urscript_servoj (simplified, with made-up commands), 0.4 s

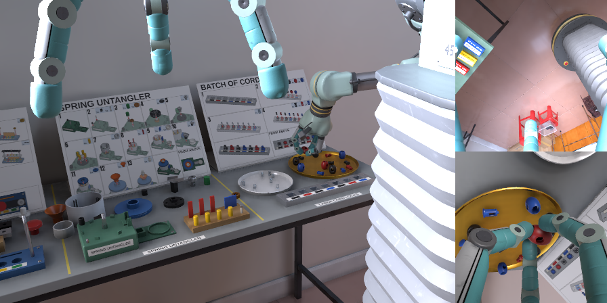R joints -50 38 41 113 58 -88 91, 134 -636 80, 10 -38 -92, 25 -88 40, 13, tips 0 -6 145, 17 8 147, -17 8 147. L joints 123 37 -109 80 -105 118 -90, 538 260 497, 0 0 -100, 0 -100 0, 142, tips 0 82 147, 71 -41 147, -71 -41 147. Torso joints 470. Base. Camera 536 581 553, -12 -93 -34, -99 15 -5
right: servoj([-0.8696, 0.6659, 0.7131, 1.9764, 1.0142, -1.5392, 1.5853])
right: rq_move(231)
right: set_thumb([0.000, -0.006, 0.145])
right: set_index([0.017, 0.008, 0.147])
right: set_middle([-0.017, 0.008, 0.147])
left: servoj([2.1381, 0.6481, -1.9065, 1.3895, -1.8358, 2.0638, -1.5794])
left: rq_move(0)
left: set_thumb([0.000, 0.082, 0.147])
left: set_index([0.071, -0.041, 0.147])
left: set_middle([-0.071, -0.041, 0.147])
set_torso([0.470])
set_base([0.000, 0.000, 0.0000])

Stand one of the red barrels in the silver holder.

right: servoj([-0.9493, 0.7507, 0.3915, 2.1586, 0.5447, -1.5218, 1.1803])
right: rq_move(255)
right: set_thumb([0.000, -0.005, 0.145])
right: set_index([0.011, 0.007, 0.144])
right: set_middle([-0.012, 0.007, 0.144])
left: servoj([2.1375, 0.6478, -1.9065, 1.3887, -1.8358, 2.0637, -1.5798])
set_base([0.000, 0.000, 0.0005])
